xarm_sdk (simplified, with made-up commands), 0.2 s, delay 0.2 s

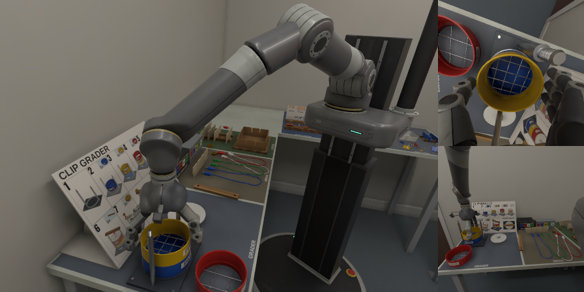R 727 -128 95, 1 0 -100, 72 -69 1, 143, tips 0 -85 175, 30 81 178, 0 82 178, -30 81 178. Base. Camera 1002 323 601, -65 -64 -42, -72 69 5
arm.set_servo_cartesian([727.4, -128.0, 94.9, 179.7, -0.1, 46.2])
arm.set_gripper_position(801)
arm.move_thumb(0.0, -84.8, 175.5)
arm.move_index(30.3, 81.3, 178.1)
arm.move_middle(0.0, 82.0, 177.9)
arm.move_ring(-30.3, 81.3, 178.0)
base.move(0.0, 0.0, 0.0)

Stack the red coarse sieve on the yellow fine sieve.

arm.set_servo_cartesian([716.2, -121.0, 134.6, 179.7, -0.1, 48.1])
arm.move_thumb(0.0, -84.7, 175.5)
arm.move_index(30.3, 81.8, 178.1)
arm.move_middle(0.0, 82.7, 177.9)
arm.move_ring(-30.3, 81.8, 178.1)
base.move(0.3, 0.0, 0.0)
